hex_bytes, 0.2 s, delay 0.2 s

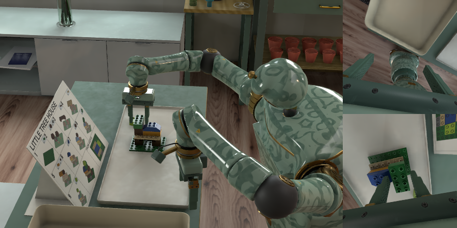R -112 1098 1770, -1 100 0, -99 -1 10, 46. L 48 943 1171, 0 100 0, -18 0 98, 110. Base. Camera 2002, 0 52 86, 100 -1 0

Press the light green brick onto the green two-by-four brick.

73383E6E280380187994D800800800800800800000800800800
